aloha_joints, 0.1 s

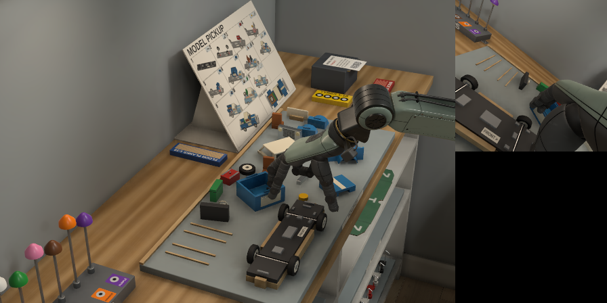R joints -41 -9 112 -20 -71 32, 438 248 92, 1 0 -100, 99 17 1, 114, tips 19 -10 148, 31 122 150, 8 123 150, -14 48 80. Torso joints 792. Camera -189 1366 937, 51 -70 -50, -81 -59 -2
[-0.716, -0.154, 1.957, -0.341, -1.240, 0.563, 0.99, 0.019, -0.010, 0.148, 0.031, 0.122, 0.150, 0.008, 0.123, 0.150, -0.014, 0.048, 0.080, 0.792]

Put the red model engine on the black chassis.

[-0.700, -0.144, 1.947, -0.332, -1.236, 0.547, 0.95, 0.019, -0.006, 0.148, 0.031, 0.120, 0.150, 0.008, 0.120, 0.150, -0.014, 0.048, 0.079, 0.792]
